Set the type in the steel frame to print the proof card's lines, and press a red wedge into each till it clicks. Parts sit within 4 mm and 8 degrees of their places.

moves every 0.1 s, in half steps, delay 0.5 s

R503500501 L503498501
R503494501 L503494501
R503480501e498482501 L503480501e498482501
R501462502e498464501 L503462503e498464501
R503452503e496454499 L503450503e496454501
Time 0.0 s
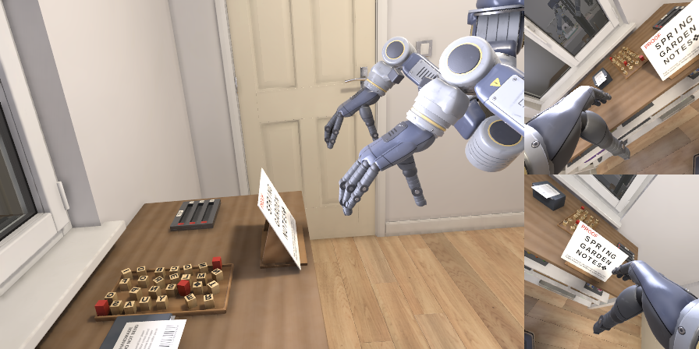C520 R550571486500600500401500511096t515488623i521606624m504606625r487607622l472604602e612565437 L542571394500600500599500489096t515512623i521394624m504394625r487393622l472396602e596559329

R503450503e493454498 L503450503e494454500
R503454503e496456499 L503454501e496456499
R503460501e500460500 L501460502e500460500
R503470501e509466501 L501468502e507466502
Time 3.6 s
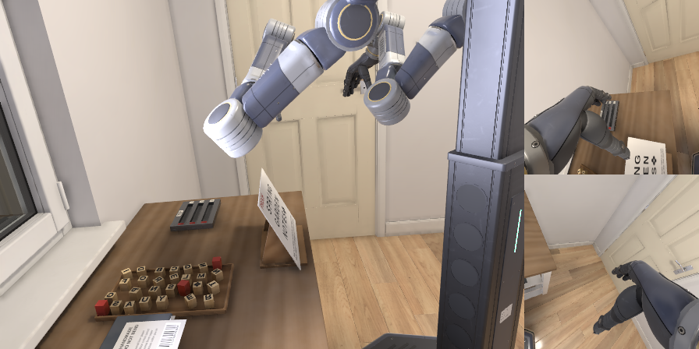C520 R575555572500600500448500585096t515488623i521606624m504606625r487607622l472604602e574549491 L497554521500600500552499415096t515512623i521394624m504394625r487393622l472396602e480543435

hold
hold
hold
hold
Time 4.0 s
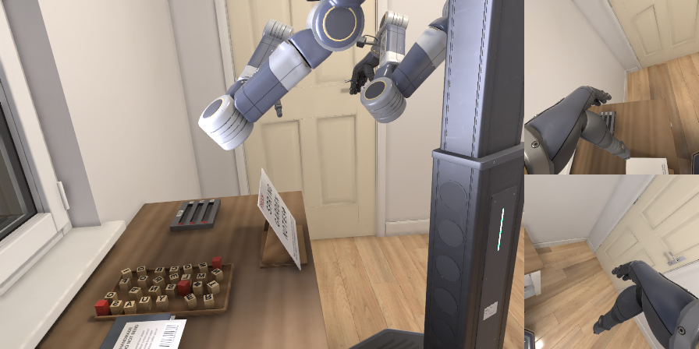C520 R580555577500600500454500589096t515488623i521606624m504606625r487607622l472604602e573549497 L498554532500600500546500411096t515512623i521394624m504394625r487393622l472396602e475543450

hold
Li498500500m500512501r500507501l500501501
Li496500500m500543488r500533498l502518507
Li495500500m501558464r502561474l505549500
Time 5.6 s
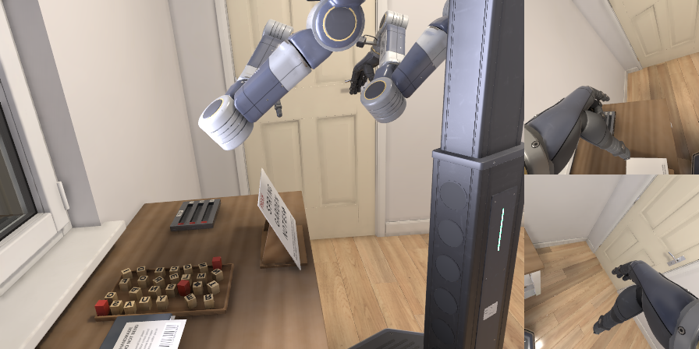C520 R580555577500600500454500589096t515488623i521606624m504606625r487607622l472604602e573549498 L498554531500600500546500411072t515512623i515394624m506457575r490460567l478461560e475543451

E646521
E633520
E609516
E576511
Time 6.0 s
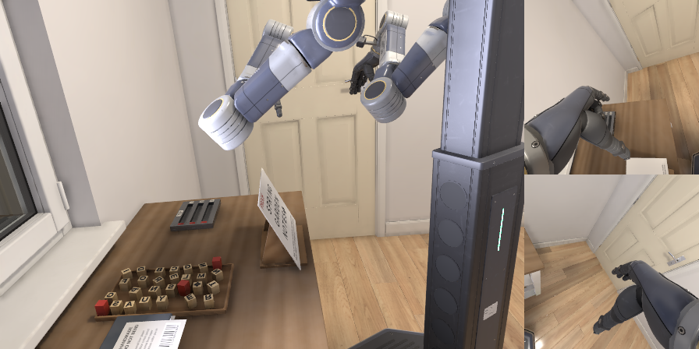C520 R580555577500600500454500589096t515488623i521606624m504606625r487607622l472604602e573549498 L498554531500600500546500411072t515512623i515394624m506457574r490460567l479461560e475543451

hold
hold
hold
hold
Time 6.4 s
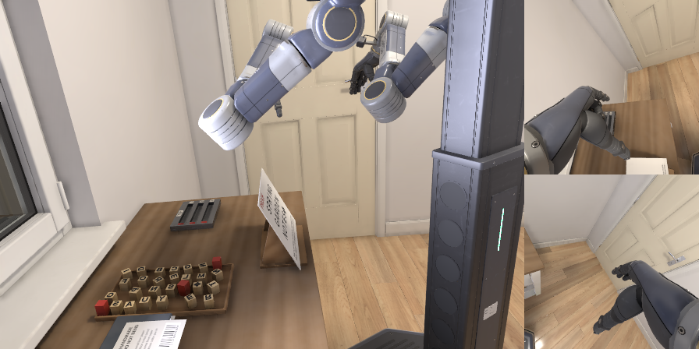C520 R580555577500600500454500589096t515488623i521606624m504606625r487607622l472604602e573549498 L498554531500600500546500411072t515512623i515394624m506457574r490460567l479461560e475543451

hold
hold
hold
L494508480500488500500t500494502i500506502
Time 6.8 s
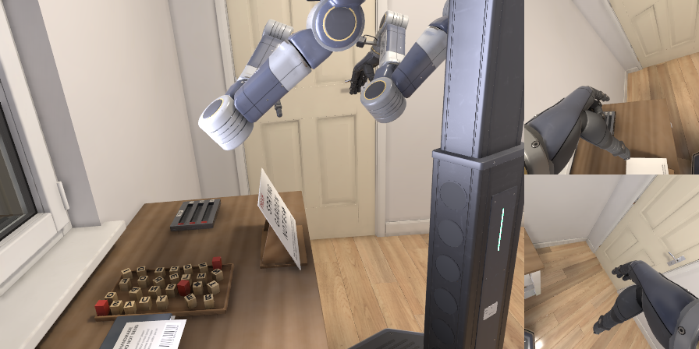C520 R580555577500600500454500589096t515488623i521606624m504606625r487607622l472604602e573549498 L498554531500600500546500411072t515512623i515394624m506457574r490460567l479461560e475543451

L484522459500472500500t500488502i500511502
L472536436500452500500t500489501i500512501
L462546417500436502500t500489500i500511500e552536431
L455552406500424502500t500491499i500510499e561532424
L453556402498420500500t500490500i500511500e567526423
L453558402498418500500t500489500i500512500e566516430
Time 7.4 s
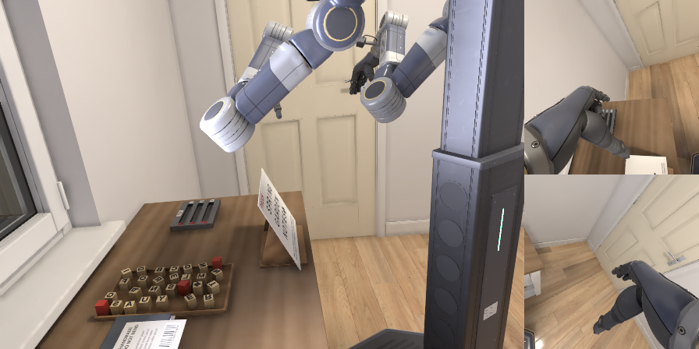C520 R580555577500600500454500589096t515488623i521606624m504606625r487607622l472604602e573549498 L497556529501600500552500414067t515509624i515398625m506457574r490460567l479461560e476544449

L453558402498418500500t500489500i500512500e538488432
L453558400498418500500t500490500i500512500e506460435
L450558398498418502500t500491500i500507500e489448443
L450558398498418502500t500491500i500505500e488450453
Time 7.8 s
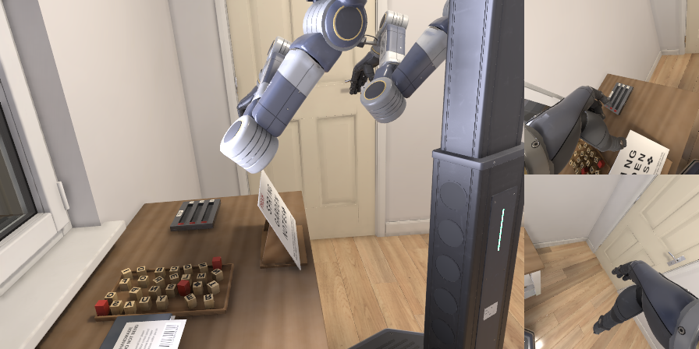C520 R580555576500600500454500589096t515488623i521606624m504606625r487607622l472604602e573549498 L487568508501600501590500456041t515493624i515416625m506457574r490460567l479461560e491553429

L450556400498418500500t500498499i500505499e483446463
L452556400498420500500t501487497i502517496m500500498r500500498l500500498e475438470
L453556402500420500500t500498500i500502500m500499500r500500499l500501500e474440478
L455552406500422500500t501487497i501509497m500500499r500499498l500500499e478450484
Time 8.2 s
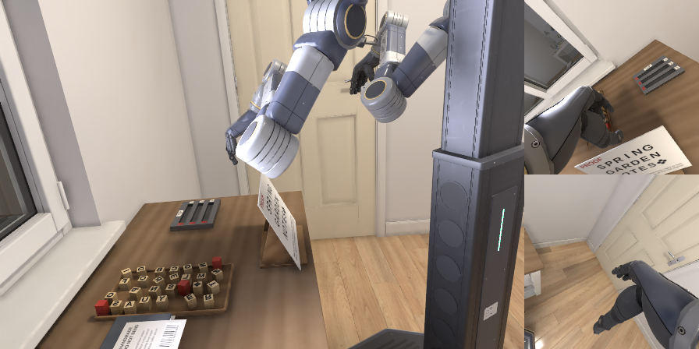C520 R580555577500600500454500589096t515488623i521606624m504606625r487607622l472604602e573549498 L476581487500600501599500517022t515480625i515430626m506457574r490460567l479461560e496546415

L458548412500428500500t499503501i498492502m500500501r500500501l500500501e483462492
L467536431500444502500r500500501e488474497
L479524452498464502500e492484499
L492512477498482500500e494492501
